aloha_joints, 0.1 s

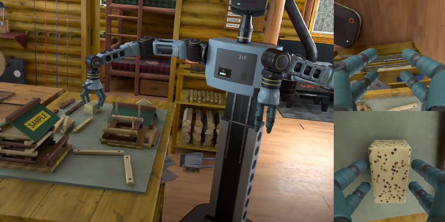R joints 75 85 -89 68 -86 76 -123, 395 -623 55, -1 0 -100, 27 -96 -1, 58, tips 19 -37 131, 19 37 131, -19 37 131, -19 -37 131. L joints 94 55 -79 91 -87 104 59, 506 286 236, 0 0 -100, 93 37 0, 32, tips 19 24 131, 19 -24 131, -19 -24 131, -19 24 131. Torso joints 774. Base. Camera 1554 584 629, -79 -51 -34, -57 82 8
[1.646, 0.954, -1.382, 1.591, -1.519, 1.815, 1.030, 0.29, 0.019, 0.024, 0.131, 0.019, -0.024, 0.131, -0.019, -0.024, 0.131, -0.019, 0.024, 0.131, 1.304, 1.480, -1.560, 1.183, -1.497, 1.335, -2.145, 0.52, 0.019, -0.037, 0.131, 0.019, 0.037, 0.131, -0.019, 0.037, 0.131, -0.019, -0.037, 0.131, 0.774, 0.000, 0.000, 0.000]

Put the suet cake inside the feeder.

[1.646, 0.953, -1.382, 1.591, -1.520, 1.815, 1.030, 0.29, 0.019, 0.024, 0.131, 0.019, -0.024, 0.130, -0.019, -0.024, 0.131, -0.019, 0.024, 0.131, 1.299, 1.480, -1.562, 1.184, -1.494, 1.324, -2.145, 0.52, 0.019, -0.037, 0.131, 0.019, 0.037, 0.131, -0.019, 0.037, 0.131, -0.019, -0.036, 0.131, 0.774, 0.000, 0.000, 0.000]
